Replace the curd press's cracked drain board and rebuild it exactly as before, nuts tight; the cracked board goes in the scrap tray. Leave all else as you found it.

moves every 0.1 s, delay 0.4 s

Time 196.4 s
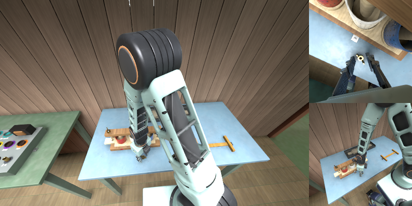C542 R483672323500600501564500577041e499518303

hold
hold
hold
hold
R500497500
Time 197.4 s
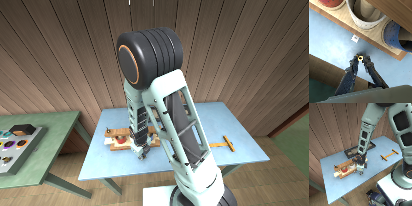C542 R483671323500600500564500577018e499517303

R513454522
R514453524
R516455525
R518458528
R521467534
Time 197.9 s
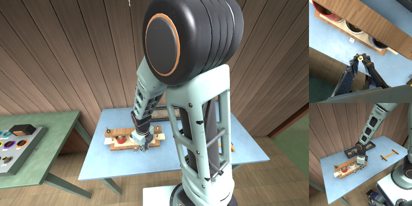C542 R487651329499600501564500577018e512508292

R524478539
R523490538
R519499530500499499500e494506518
R511504518
R503506506
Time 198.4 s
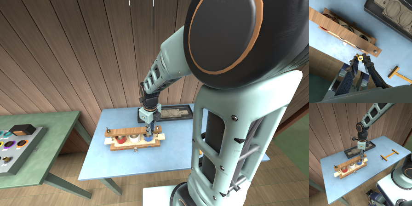C542 R498629347499600500563500577018e523503284

R501505501
hold
hold
hold
hold
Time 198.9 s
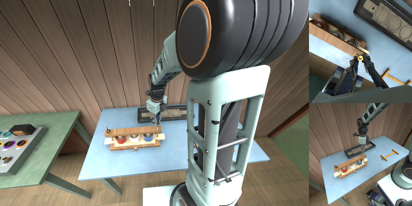C542 R503630355500600500563500578018e521505290

R502502498
R504504497
R504505497
R503506498
R502507499
R501508499
R500507499
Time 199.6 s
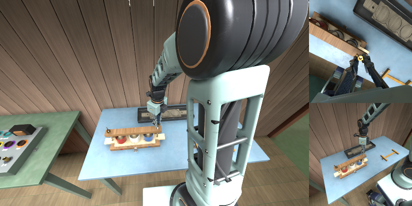C542 R504632355500600500563500578018e521505290

R500507500
R500506501
R500505500500504500500
R499504500500520500500
R499504500500537500500
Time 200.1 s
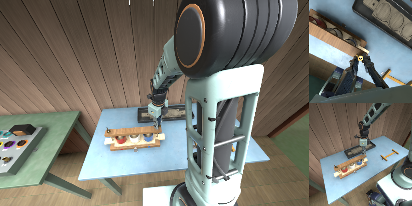C542 R505635354500600500563500578018e521506292

R499504500500546500500
R499504500500544500500
R499504500500528500500
hold
hold
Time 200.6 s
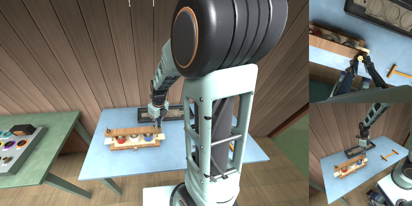C542 R505636354500600500586500550018e519506292

hold
R500500501
hold
hold
hold
R500500500500500500512
